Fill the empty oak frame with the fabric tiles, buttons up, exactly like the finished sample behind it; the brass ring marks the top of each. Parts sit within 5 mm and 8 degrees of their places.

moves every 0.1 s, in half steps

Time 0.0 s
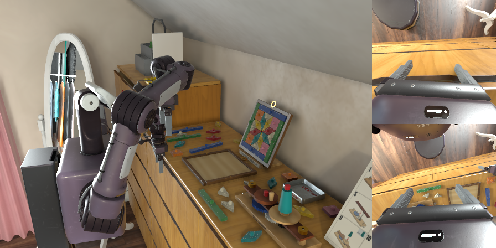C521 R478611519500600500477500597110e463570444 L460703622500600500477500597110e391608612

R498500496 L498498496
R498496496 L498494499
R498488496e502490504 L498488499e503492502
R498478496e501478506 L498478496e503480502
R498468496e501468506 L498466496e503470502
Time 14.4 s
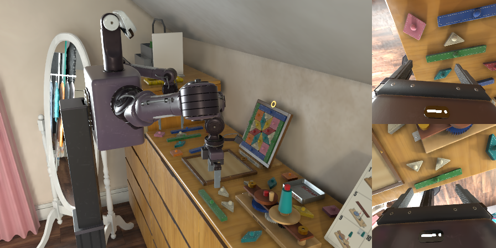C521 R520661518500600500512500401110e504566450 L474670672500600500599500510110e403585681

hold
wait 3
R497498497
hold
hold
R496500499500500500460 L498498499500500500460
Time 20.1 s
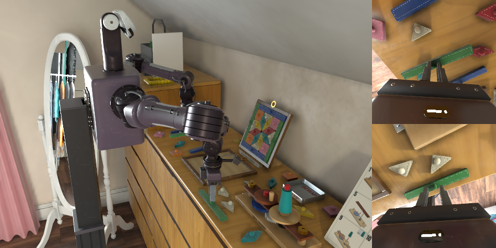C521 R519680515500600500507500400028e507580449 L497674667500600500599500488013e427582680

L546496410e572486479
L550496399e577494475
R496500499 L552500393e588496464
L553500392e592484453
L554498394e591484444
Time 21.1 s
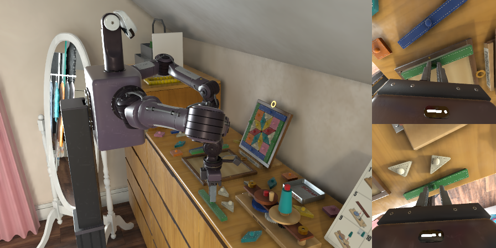C521 R519680514500600500507500400028e507580449 L523675619499600500599501488013e467580658

L510520478
L502518490
L498512499
L497506501
L496502500
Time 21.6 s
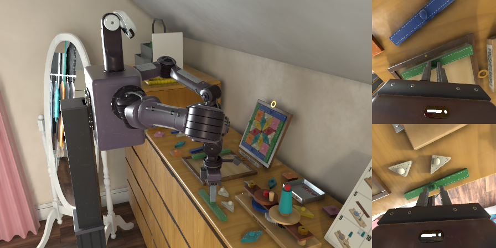C521 R519680514500600500507500400028e507580449 L525680616500600500599500488013e469582656

hold
hold
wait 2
L497498503
L496498505
hold
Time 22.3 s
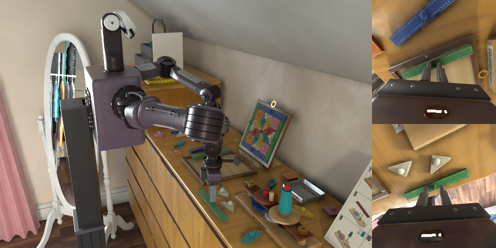C521 R519680514500600500506500400028e507580449 L525680616500600500599500488013e469582656

hold
hold
L496500500501502498500
L496504500501504498500
L495506502498504499500
L495506502
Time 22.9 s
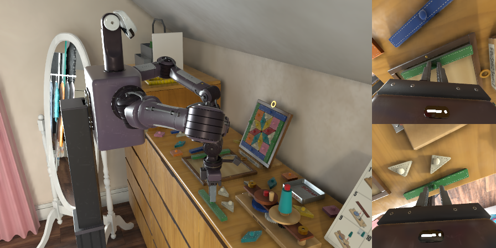C521 R519680514500600500507500400028e507580449 L525681616500600500599500486013e469583656

L499504504
L502502507
L501502509
L498502506
L498502506
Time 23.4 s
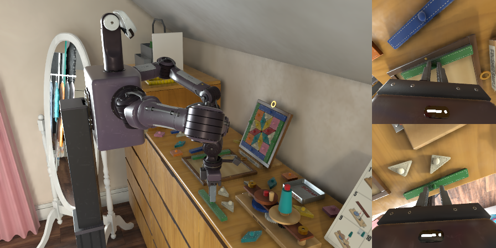C521 R519680514500600500506500400028e507580449 L525682617500600499599500486013e469583657

L499502504
hold
L499500504
hold
L497498501
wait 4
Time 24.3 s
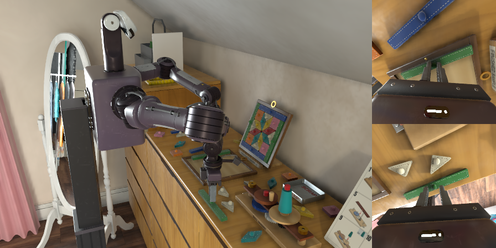C521 R519680514500600500507500400028e507580449 L525682617500600499599500486013e469584657

hold
hold
hold
L497498501500500500515
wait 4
L496500500
hold
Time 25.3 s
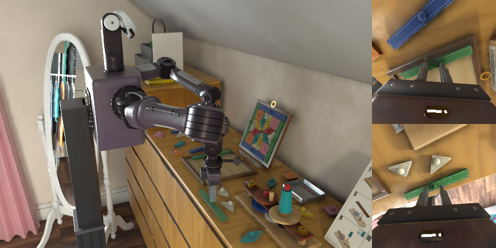C521 R519680514500600500507500400028e507580449 L525682617500600499599500486028e469584656

L496492505
L497482508
L496478518501500498500
L493478530
L492486546500498500500
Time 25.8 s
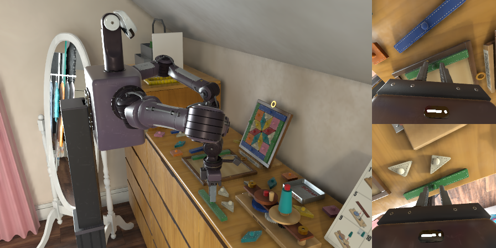C521 R519680514500600500506500400028e507580449 L525678622501600500599499486028e466581659

L491494560
L488498568502498501500
L489498571
L489502564500498500500
L488504555
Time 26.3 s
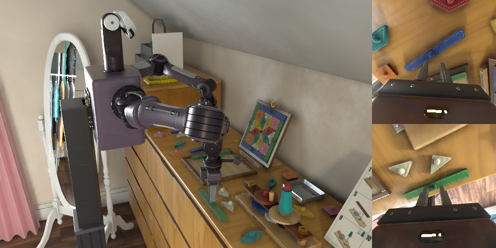C521 R519680515500600500507500400028e507580449 L522678640500600500599500488028e459581666

L492506540
L495506524
L496506511e503496497
L497504503e506498496
Le506502496
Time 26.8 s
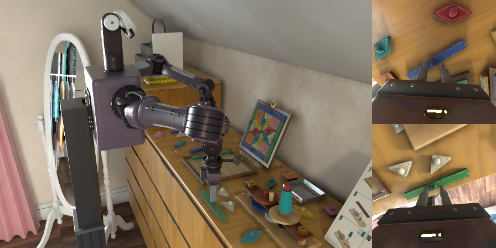C521 R519680514500600500506500400028e507580449 L521680645500600500599500488028e456581667

hold
hold
hold
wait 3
L499498497
hold
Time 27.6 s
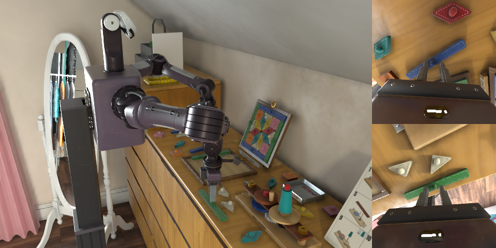C521 R519680514500600500506500400028e507580449 L522679644500600500599500488028e457581667

hold
L496500500
hold
L496500500500498500500
L494504498
L492508497
L494510498
